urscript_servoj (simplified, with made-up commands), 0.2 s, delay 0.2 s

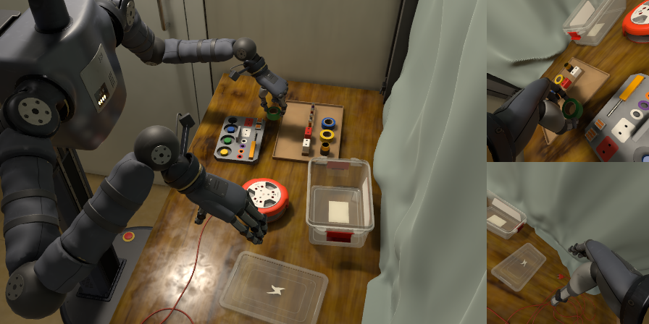R joints 49 61 -23 123 62 -98 40, 489 -312 383, 0 0 -100, 100 0 0, 96, tips 15 -12 123, 21 106 124, 4 106 125, -13 107 122, -28 104 102. L joints -5 39 6 105 49 -63 -15, 475 374 86, 3 0 -100, -95 32 -3, 25, tips 15 -19 124, 15 -73 125, 7 -44 63, -10 -42 56, -22 -42 51. Torso joints 745. Base. Camera 646 -854 1123, -16 68 -72, 98 19 -4
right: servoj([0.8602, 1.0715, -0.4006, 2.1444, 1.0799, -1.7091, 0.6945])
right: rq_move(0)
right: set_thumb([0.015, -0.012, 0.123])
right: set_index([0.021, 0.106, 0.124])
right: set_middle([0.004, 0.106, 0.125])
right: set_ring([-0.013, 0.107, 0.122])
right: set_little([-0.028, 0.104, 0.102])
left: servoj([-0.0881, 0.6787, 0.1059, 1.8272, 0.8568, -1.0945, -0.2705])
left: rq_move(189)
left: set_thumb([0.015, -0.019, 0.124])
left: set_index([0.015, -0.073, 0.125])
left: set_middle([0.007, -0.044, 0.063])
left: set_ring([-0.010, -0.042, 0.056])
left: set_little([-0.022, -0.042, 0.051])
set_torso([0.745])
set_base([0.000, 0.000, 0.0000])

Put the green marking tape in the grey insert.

right: servoj([0.8595, 1.0718, -0.4008, 2.1451, 1.0787, -1.7085, 0.6947])
left: servoj([-0.3443, 0.7319, 0.1636, 2.0335, 1.0515, -1.0747, -0.5005])
left: rq_move(230)
left: set_thumb([0.015, -0.033, 0.121])
left: set_index([0.016, -0.058, 0.122])
left: set_little([-0.021, -0.041, 0.052])
set_base([0.000, 0.000, 0.0005])
